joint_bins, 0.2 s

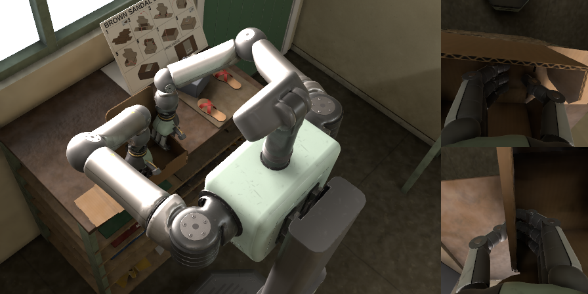R joints 86 25 -111 87 -67 -3 65, 541 -136 873, 0 0 -100, 4 100 0, 4, tips 0 -13 145, 23 9 145, 0 9 145, -23 8 145. L joints 90 6 -120 85 -63 1 78, 507 35 860, 0 6 -100, 2 100 6, 20, tips 0 21 145, 23 -17 146, 0 -17 146, -23 -17 146. Torso joints 815. Base. Camera -224 608 2348, 34 -47 -81, -74 -67 8

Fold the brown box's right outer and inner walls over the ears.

128 128 128 127 128 128 128 1 128 128 128 128 128 128 128 128 128 128 128 128 126 127 127 126 129 128 127 47 128 128 128 128 127 128 128 128 128 128 127 129 128 128 128 128
